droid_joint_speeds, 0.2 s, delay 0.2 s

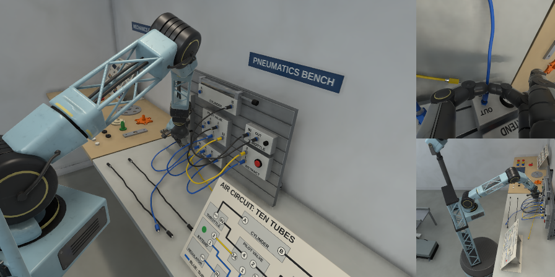R joints 22 61 28 90 -34 12 -41, 906 24 71, 42 23 -88, 40 83 40, 0, tips 0 -8 158, 30 103 174, 0 12 160, -30 95 176. Torso joints 602. Base. Camera -202 -471 769, 84 25 -49, 31 -95 5

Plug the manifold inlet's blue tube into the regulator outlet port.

[0.02, 0.04, 0.02, -0.06, 0.00, 0.04, -0.03, 1.00, 0.000, 0.000, 0.000, 0.000, 0.000, 0.000, 0.000, 0.000, 0.000, 0.000, 0.000, 0.000, 0.000, 0.000, 0.000, 0.00]
